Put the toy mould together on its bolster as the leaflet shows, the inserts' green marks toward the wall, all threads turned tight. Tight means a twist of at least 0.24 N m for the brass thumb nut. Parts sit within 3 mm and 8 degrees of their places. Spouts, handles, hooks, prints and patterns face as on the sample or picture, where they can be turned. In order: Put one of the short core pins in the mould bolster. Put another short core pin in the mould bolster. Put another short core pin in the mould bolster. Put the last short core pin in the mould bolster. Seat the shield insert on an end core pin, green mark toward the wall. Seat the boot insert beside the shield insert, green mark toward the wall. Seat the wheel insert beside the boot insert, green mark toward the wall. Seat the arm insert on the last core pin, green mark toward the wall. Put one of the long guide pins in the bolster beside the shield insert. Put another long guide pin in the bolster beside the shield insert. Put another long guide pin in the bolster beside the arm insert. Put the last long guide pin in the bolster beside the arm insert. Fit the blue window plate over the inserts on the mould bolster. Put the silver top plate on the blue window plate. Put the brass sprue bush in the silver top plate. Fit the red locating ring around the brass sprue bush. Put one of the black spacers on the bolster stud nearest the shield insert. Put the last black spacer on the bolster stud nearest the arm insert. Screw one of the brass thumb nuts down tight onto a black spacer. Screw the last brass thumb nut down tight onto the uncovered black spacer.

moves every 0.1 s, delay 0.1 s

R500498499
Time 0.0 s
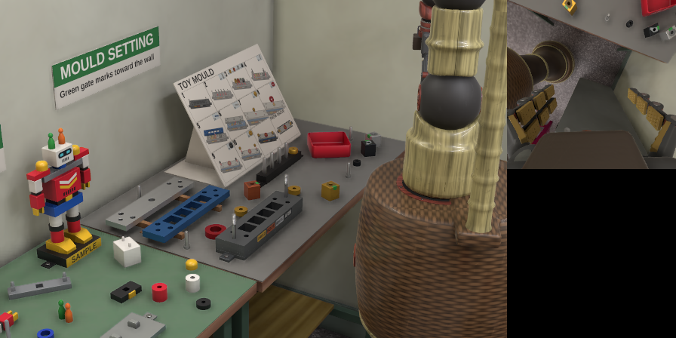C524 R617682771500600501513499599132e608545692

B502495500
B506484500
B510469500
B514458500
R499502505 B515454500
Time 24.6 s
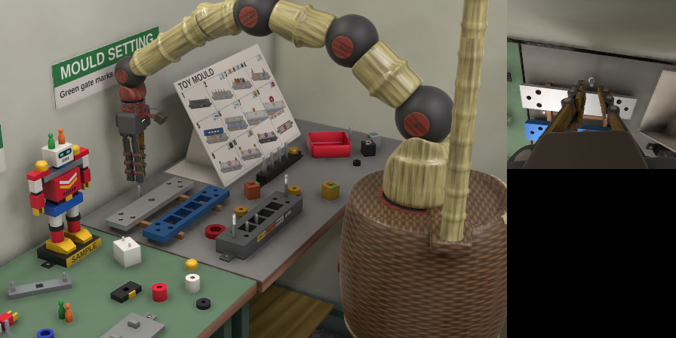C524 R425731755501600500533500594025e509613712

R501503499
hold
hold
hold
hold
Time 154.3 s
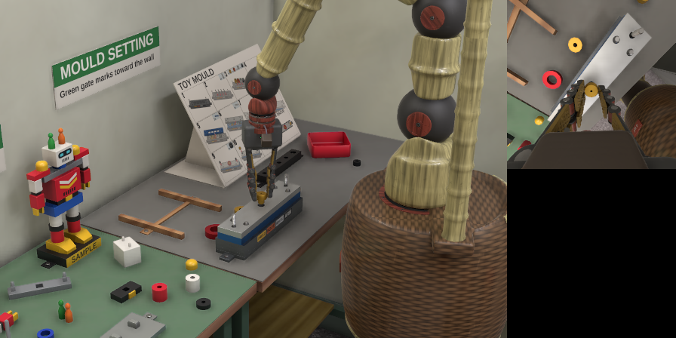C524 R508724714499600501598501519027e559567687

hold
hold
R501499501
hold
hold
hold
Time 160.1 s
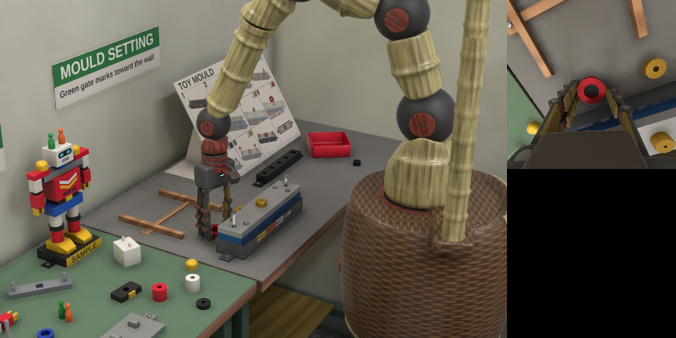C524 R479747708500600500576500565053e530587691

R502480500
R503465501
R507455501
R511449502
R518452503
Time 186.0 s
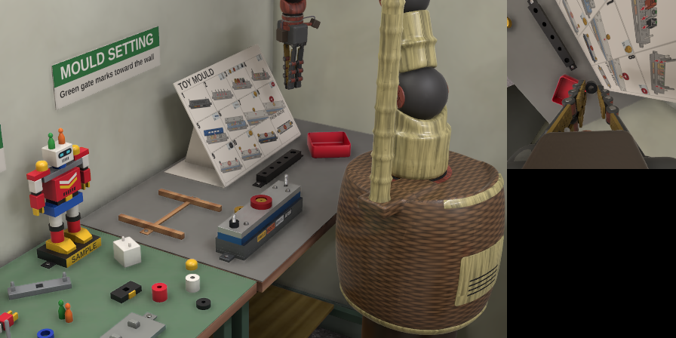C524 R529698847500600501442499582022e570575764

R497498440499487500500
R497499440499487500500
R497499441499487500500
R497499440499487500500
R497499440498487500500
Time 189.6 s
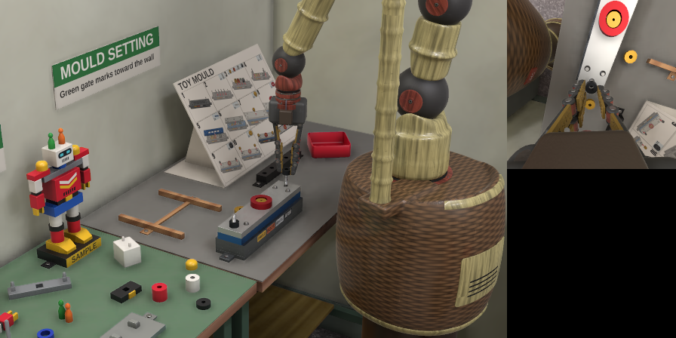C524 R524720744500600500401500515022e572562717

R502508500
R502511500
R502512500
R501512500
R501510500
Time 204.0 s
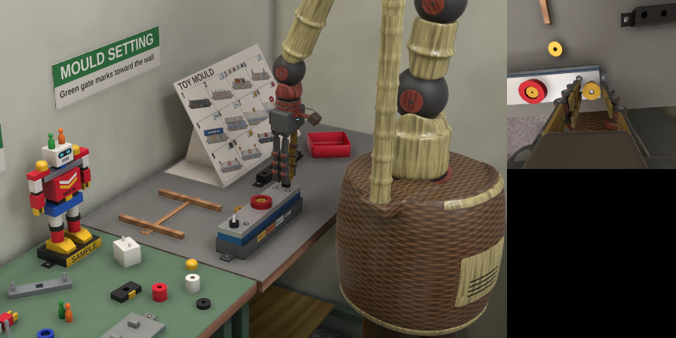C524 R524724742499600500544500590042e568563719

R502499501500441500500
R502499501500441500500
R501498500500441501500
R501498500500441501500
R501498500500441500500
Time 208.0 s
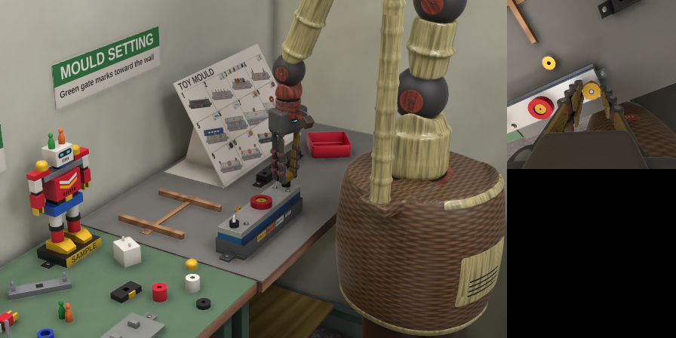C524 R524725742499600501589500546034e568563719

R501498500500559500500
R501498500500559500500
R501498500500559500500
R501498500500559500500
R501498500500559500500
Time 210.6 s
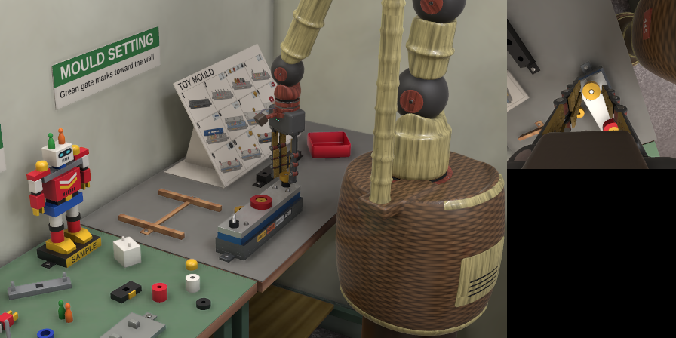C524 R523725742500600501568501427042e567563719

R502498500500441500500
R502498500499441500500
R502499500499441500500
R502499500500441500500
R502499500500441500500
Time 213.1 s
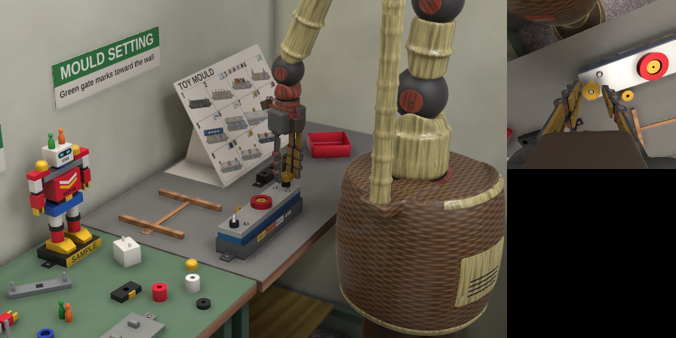C524 R523725743499600500428500430041e567563719

hold
hold
hold
hold
R502499500500512500500
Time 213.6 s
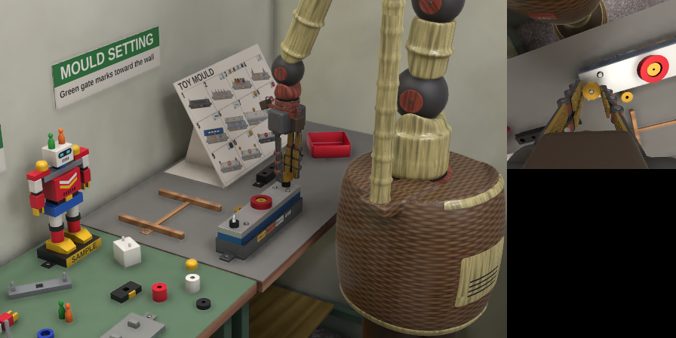C524 R523725743500600500430500429034e567563719

R502499500500525500500
R502499500500540500500
R502499500500549500500
R502499499500554500500
R502499499500555500500
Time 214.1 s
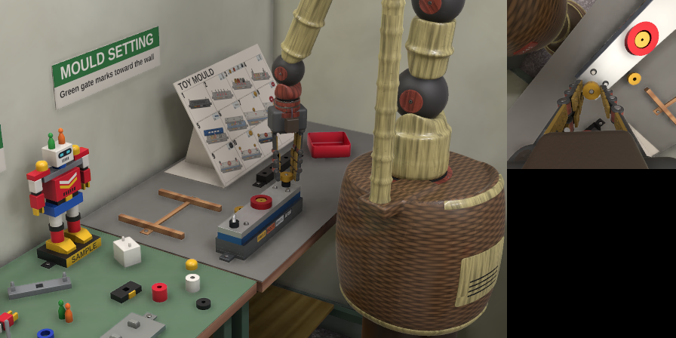C524 R524725743499600500401500488034e567563719

R502499499500555500500
R502499499500555500500
R502499499500555500500
R501499499500555500500
R501499499500555500500
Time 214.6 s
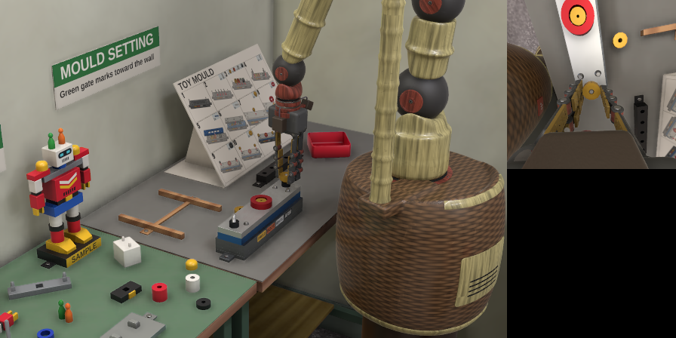C524 R524725743499600500426499567034e567563719

R501499499500556500500
R501499499500556500500
R501499499500555500500
R501499499500555500500
R501499499500555500500
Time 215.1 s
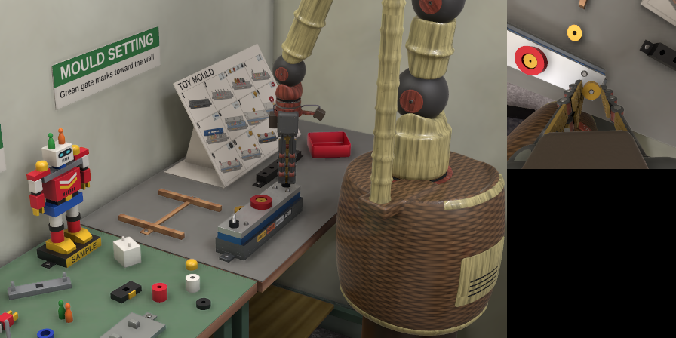C524 R524725742499600500512500599034e567563719

R501499499500555500500
R501499499500555500500
R501499500500556500500
R501499500500556500500
R501499500500556500500
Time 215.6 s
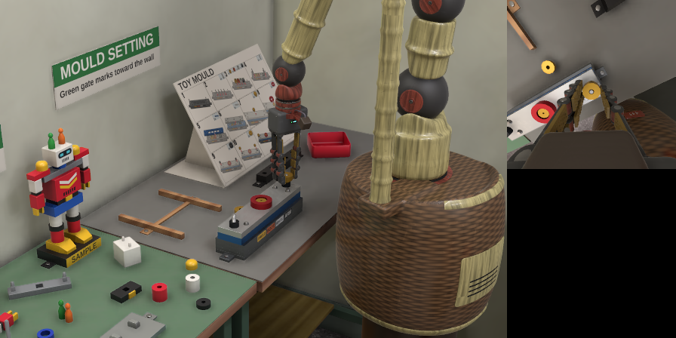C524 R524725742499600501588500547034e567563719

R501499500500555500500
R501499500500555500500
R501499500500555500500
R501499500500555500500
R501499500500555500500
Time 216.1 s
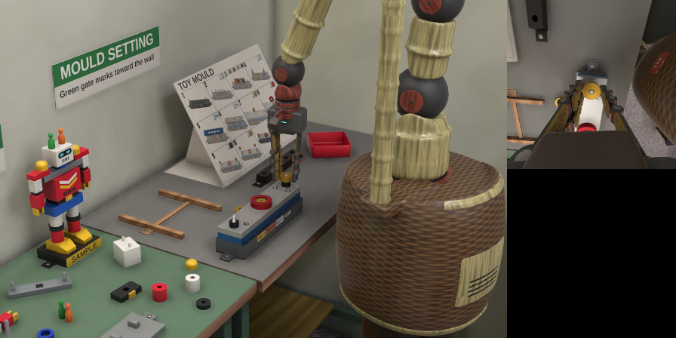C524 R524725742500600501585501447034e567563719

R501499500500556500500
R501499500500556500500
R501499500500555500500
R502499500500554500500
R502499500500548500500
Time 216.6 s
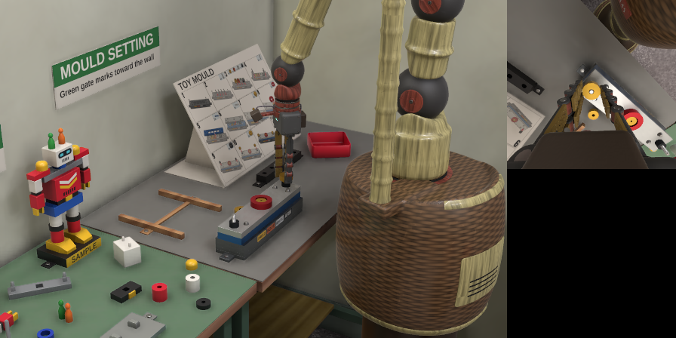C524 R523725742500600501517501401034e567563719

R502499500500539500500
R502499500500524500500
R501499500500513500500
R501499500500506500500
hold
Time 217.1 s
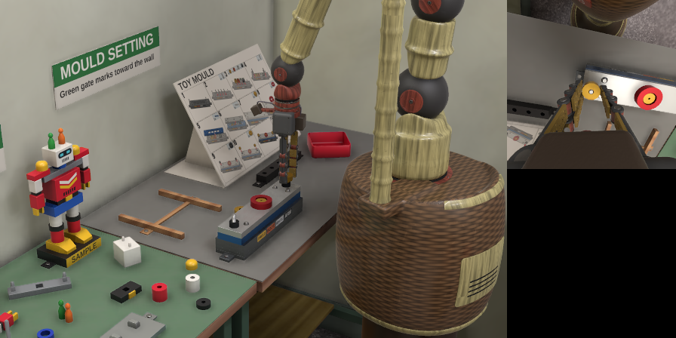C524 R523725742500600500471500404034e566563719

hold
R502499500500502500510
hold
hold
hold
hold
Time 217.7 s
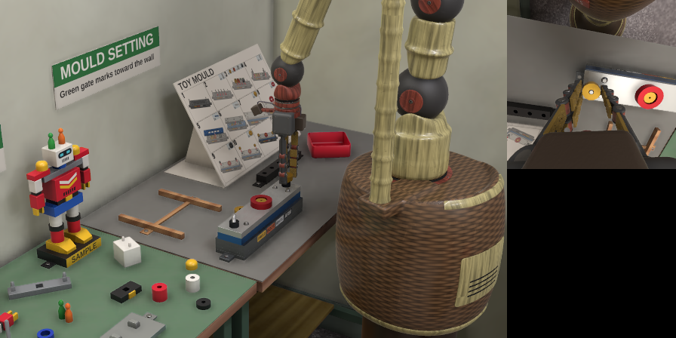C524 R524725742500600500470500405041e566563720

R501498500
R501497500
R501490500
R501482500500498501500
R499477499500492501500
R497478498500484500506
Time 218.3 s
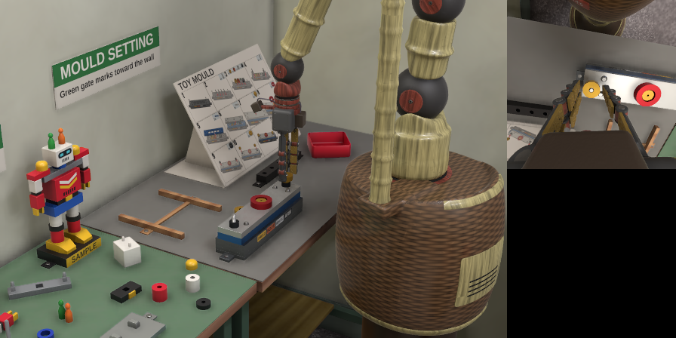C524 R523722743500600501470500405044e569561718

R491483497500474500500
R488489497500467500500
R487494496500463500500
R488496496500462500500
R488496496500462500500
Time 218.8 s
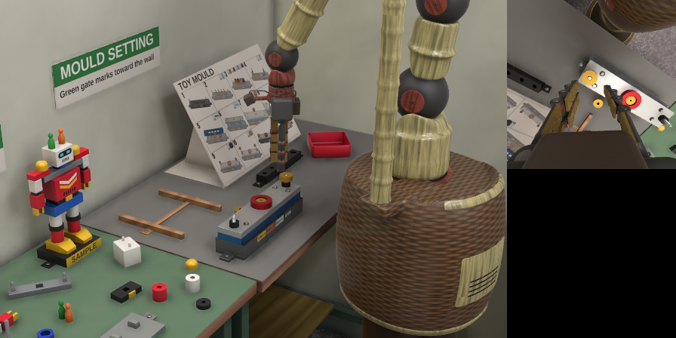C524 R519715741499600501515501401050e572559715

R488497496500462500500
R488498496500462500500
R489499496500462500500
R488499497499462500500
R488499497499462500500
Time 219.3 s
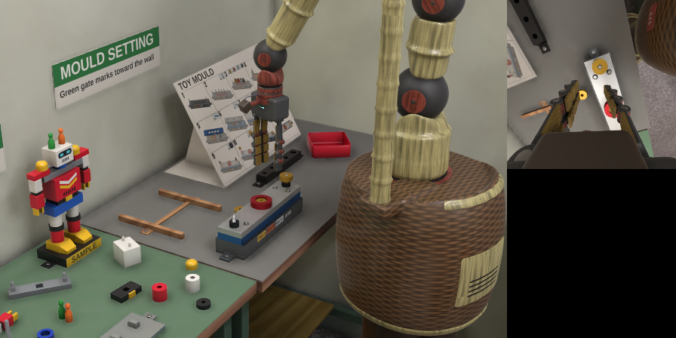C524 R511715739500600501577501436050e567560715

R488500496500462500500
R488501496500461501500
R488502496500461501500
R488504497500462501500
R488506497500462500500
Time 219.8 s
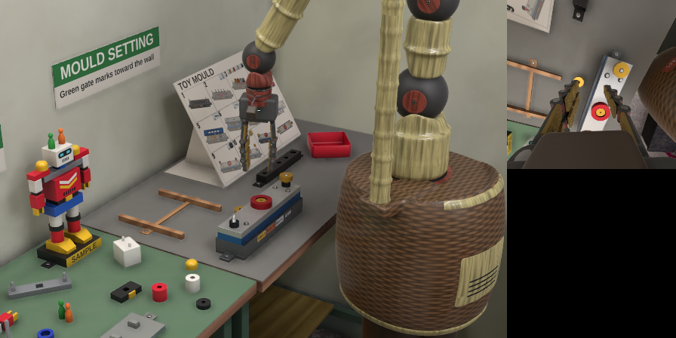C524 R505716737499600501600501491050e563561715

R488509496500462500500
R488513496500462500500
R488519496500462501500
R489527497500464500500
R490534498500468501500
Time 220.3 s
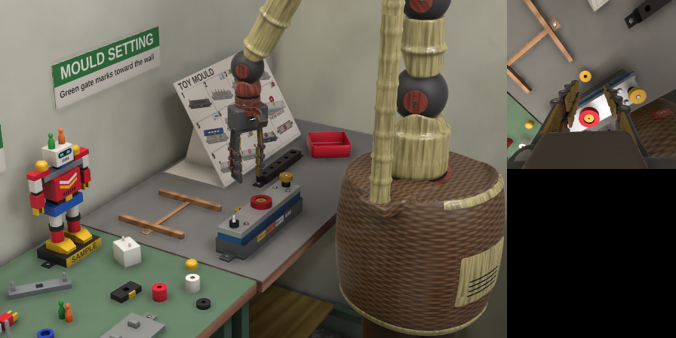C524 R497723735499600501580500560050e552568717

R494536498500477500500
R497533499500486501500
R499523499500494501500
R502515499500498501500
R501505500
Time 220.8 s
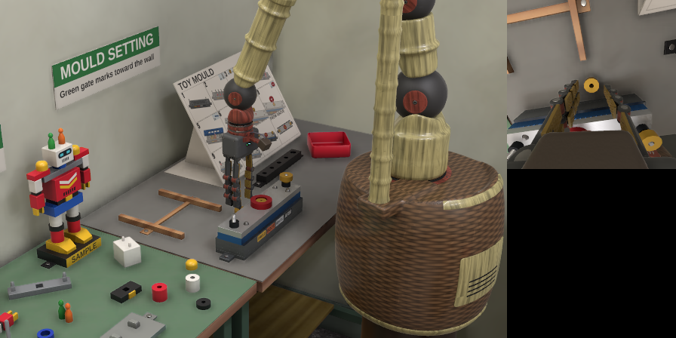C524 R494739734500600501559500580050e541576720

R502501500
hold
hold
R501501500
R501505500499500500500
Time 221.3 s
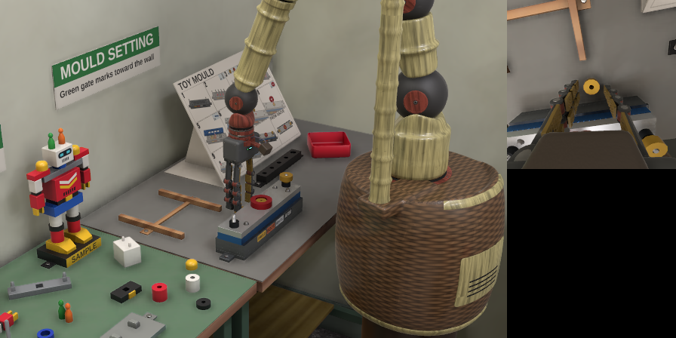C524 R495741734499600501559500581050e540578720

R502509500
R502510500
R502509500
R501507500500500500473
R501504500
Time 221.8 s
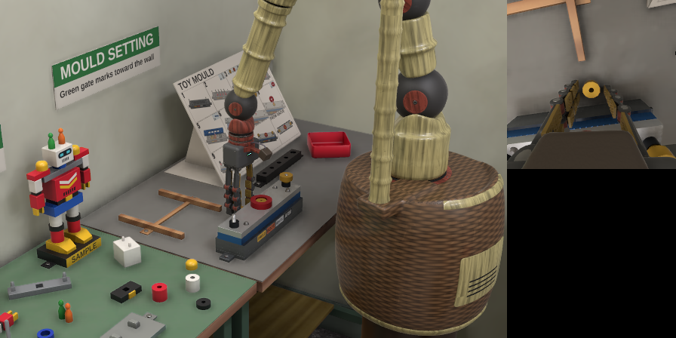C524 R495745734500600500559501581050e537581721

hold
R501499500
hold
hold
hold
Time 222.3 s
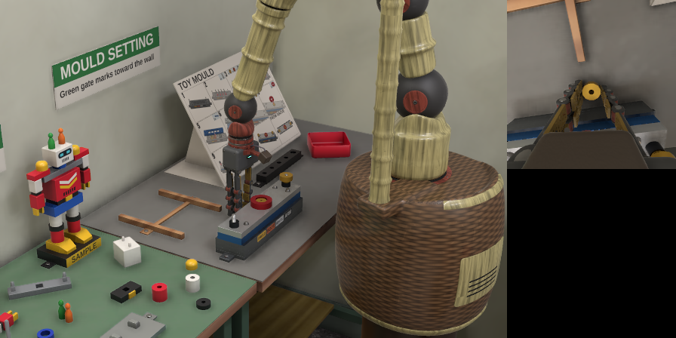C524 R495747734500600500559500581034e536582722

R501490499
R501479499500499501500
R501463498501495501500
R502453495500490500500
R501448491500481499500
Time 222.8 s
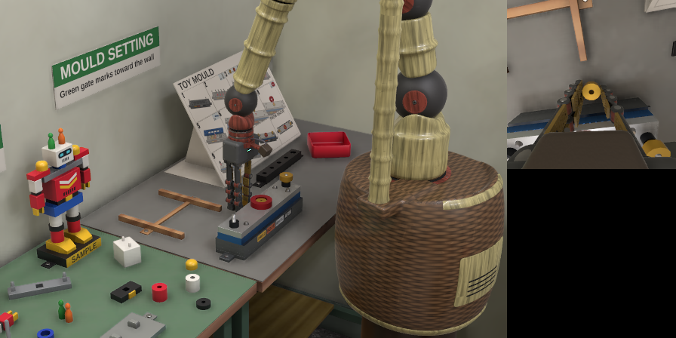C524 R494740734499600500557501582033e541577720

R500450487500472499500
R500458485500466500500
R500467483500463500500
R500476483499462499500
R500481483500462499500
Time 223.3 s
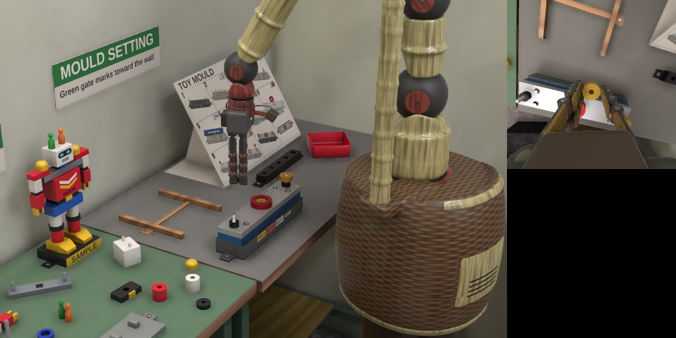C524 R494718728499600501514500599033e556564713

R500486483500462499500
R499488483500462500500
R500490483499463500500
R500492483499463500500
R500494483499462500500
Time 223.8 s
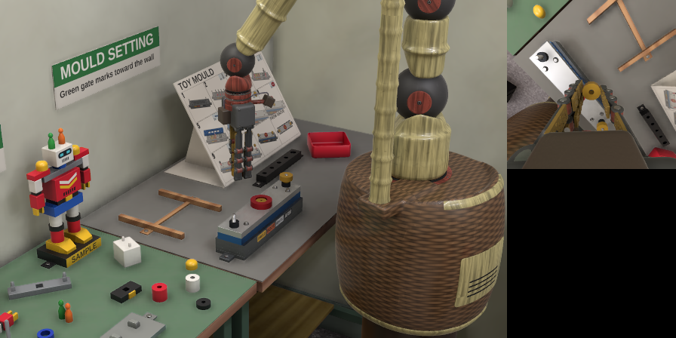C524 R493711719500600501450499587033e560561708

R500496482500462500500
R500497482500463500500
R500497482500463500500
R500497483499462500500
R500498483499462500500
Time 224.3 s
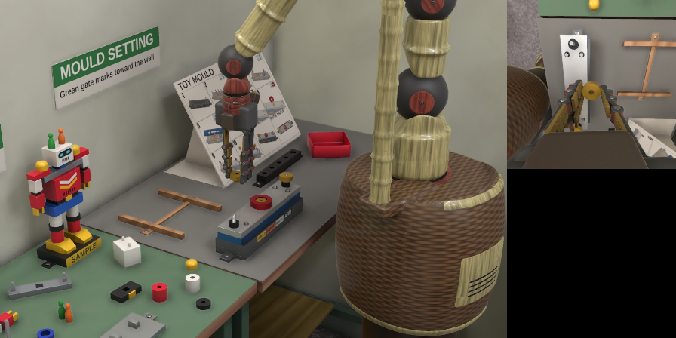C524 R493710709500600501405500532033e560561704

R500499483499462501500
R500498482500463501500
R501498482500463500500
R501498482500463500500
R500499483499462500500
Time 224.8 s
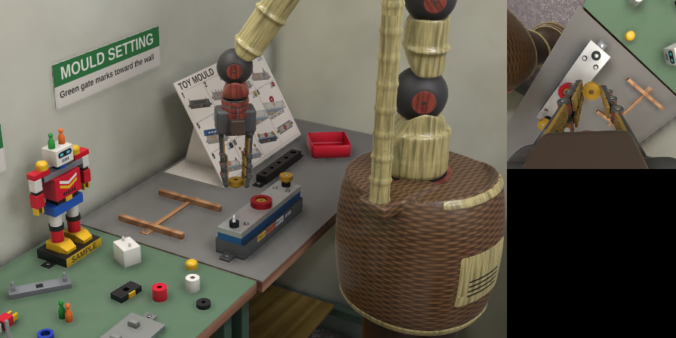C524 R492710701499600501403500474033e560561701

R500499483499462500500
R500501483500462500500
R500502482500463501500
R501504483500464501500
R501505484499466500500
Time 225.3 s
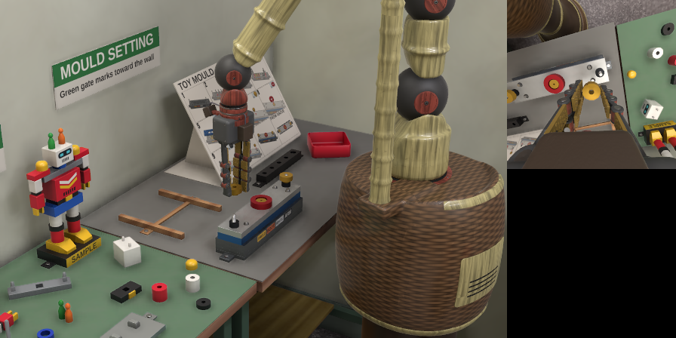C524 R491711692499600501439500420033e559561698

R501508486499471500500
R500509489499477500500
R501510493500485500500
R502509496500492500500
R502505499500497501500
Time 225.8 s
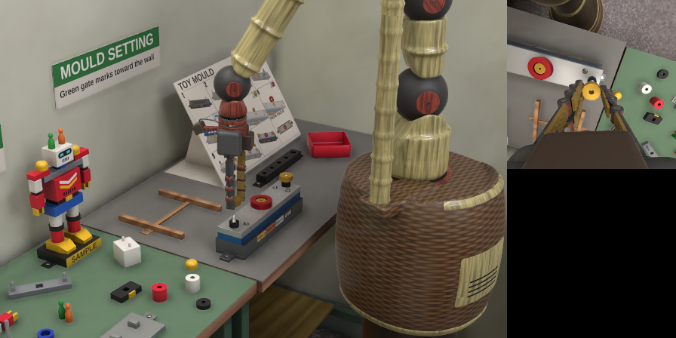C524 R491716686499600501482500402033e555564695

R501501500500499501500
hold
R502498500
hold
R502499500
R502502500500499500500
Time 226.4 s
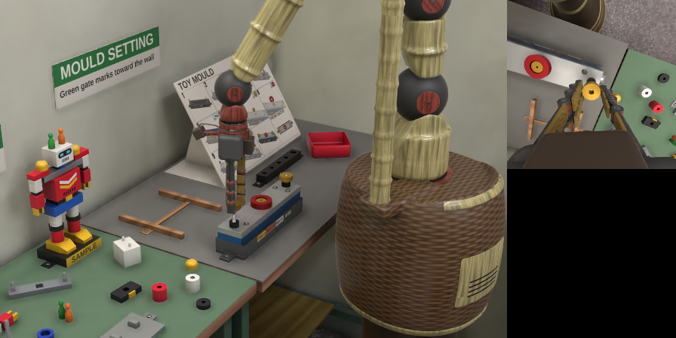C524 R491718686499600501484500401033e554564695

R502504500
R501505500
R501504500
R501504500
R502505500
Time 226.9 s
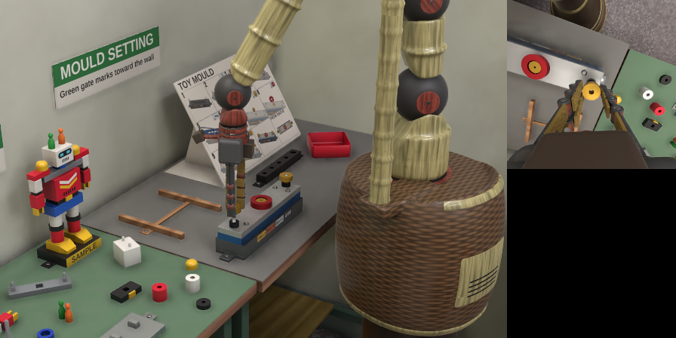C524 R491720686499600501485500401033e553566695

R502506500
R502506500
R501505500
R501503500
hold
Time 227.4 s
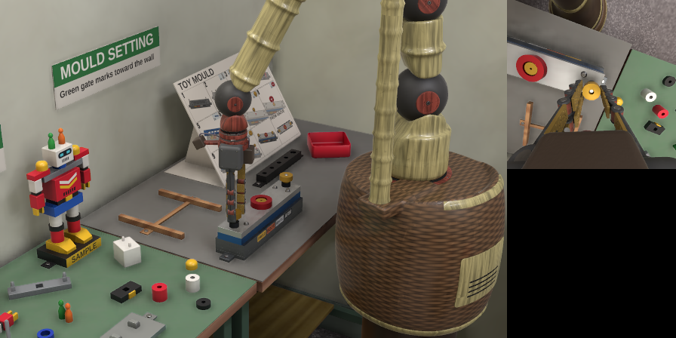C524 R491724686499600500485500401033e550567694

hold
R501499500500511500500
R501498500500525500500
R501498500499541500500
R502498500499551500500
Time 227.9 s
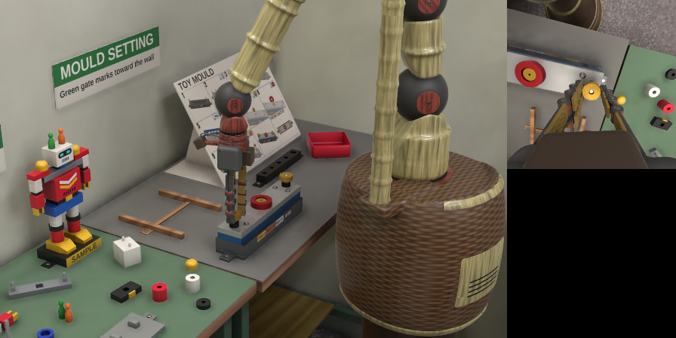C524 R491724686499600501464500407033e550568694

R502498500499557500500
R502498500499559500500
R502498500499559500500
R502498500499559500500
R502498500499559500500
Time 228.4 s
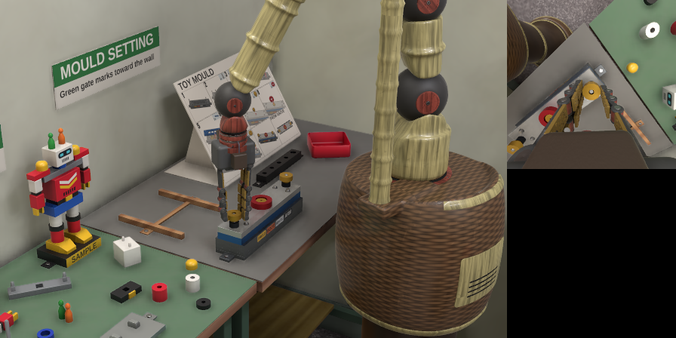C524 R491724686499600500405500469033e550568694

R502498500499559500500
R502498500499558500500
R502498499499558500500
R502498499499559500500
R502498499499559500500
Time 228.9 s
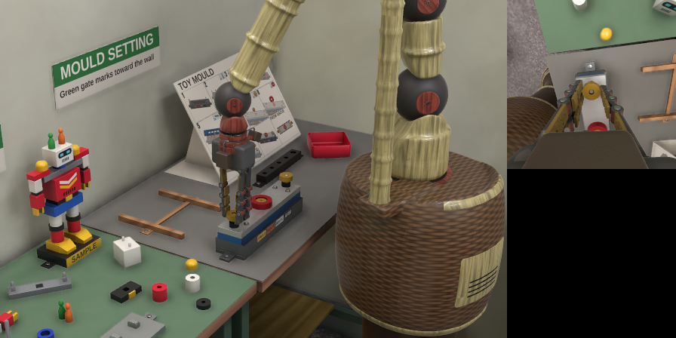C524 R492724686500600500423500564033e550568695

R502499499499559500500
R502499499499559500500
R502499499499559500500
R502499499500559500500
R501499499500559500500
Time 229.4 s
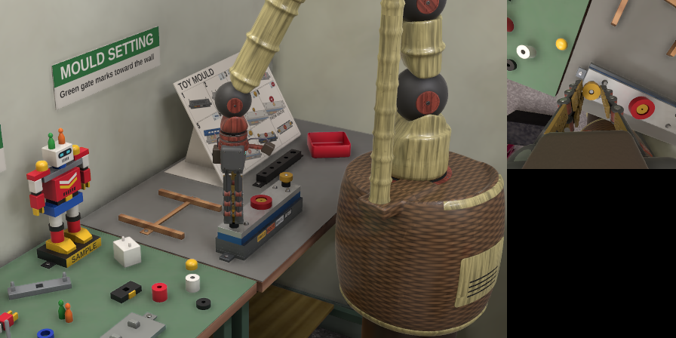C524 R492724686500600500514500599033e549568694

R501499499499559500500
R501499499500559500500
R501499499500559500500
R501499499500559500500
R501499499500559500500
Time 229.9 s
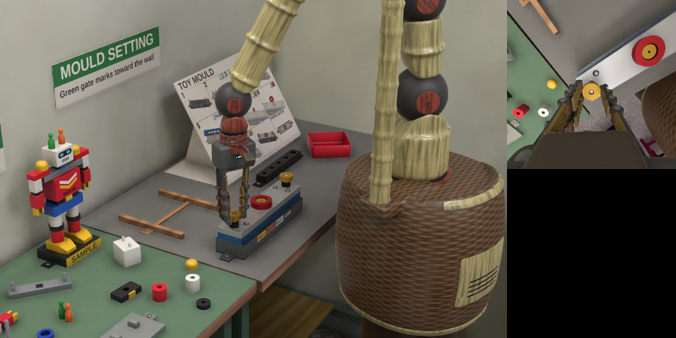C524 R492725686499600500592501540033e549568694

R501499500500559500500
R501499500500559500500
R501499500499559500500
R501499500499557500500
R501498500500548500500
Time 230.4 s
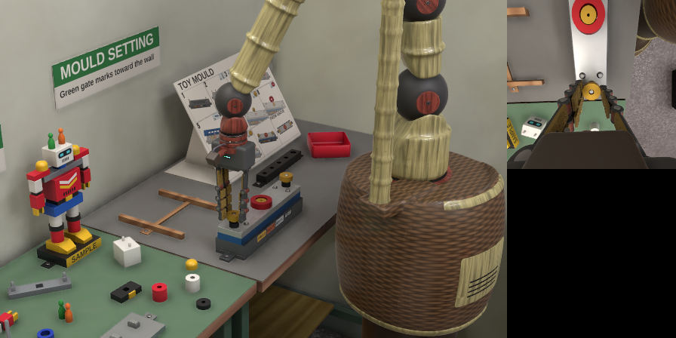C524 R491725686499600500576501435033e549568694

R501499500500536500510
R501499500500522500509
R501499500500512500500
hold
hold
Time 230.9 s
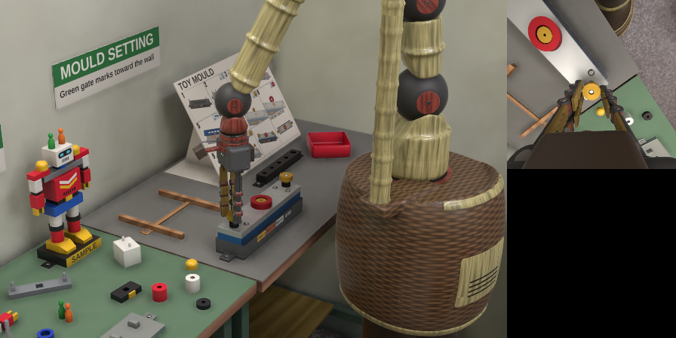C524 R491725686499600500539501408033e549568694

hold
hold
hold
hold
R502498500500488500500
R501498499500475500500
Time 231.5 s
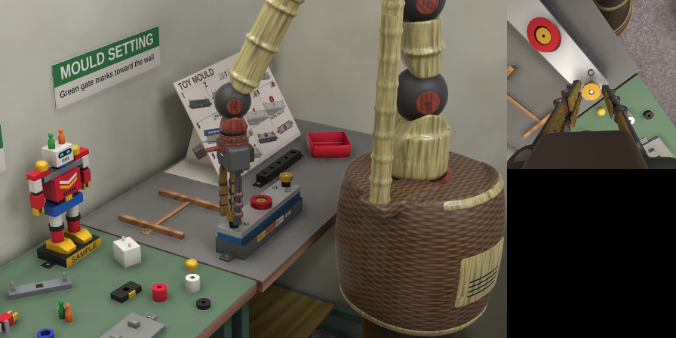C524 R491725686499600500543501410043e549568694

R502498499500459500500
R502498499500449500500
R502498500500443500500
R502498500500441500500
R502499500500441500500
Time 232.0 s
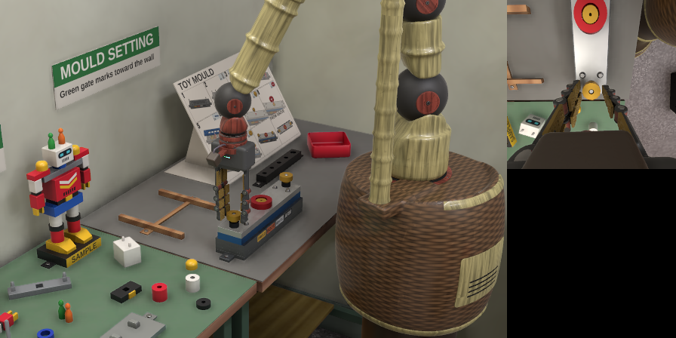C524 R491725685499600500593501463043e549568694

R502499500500441500500
R502499500500441500500
R502498500500441500500
R502498500500441500500
R502498500500441500500
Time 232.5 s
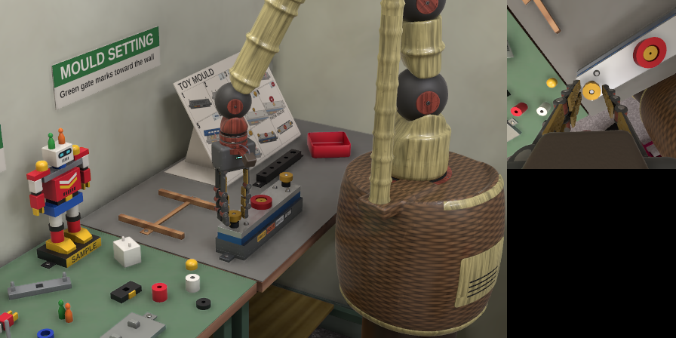C524 R492725685499600500580501560043e549568694

R502498501500441500500
R502498501500441500500
R502499501500441500500
R502499501500441500500
R501499501500441500500
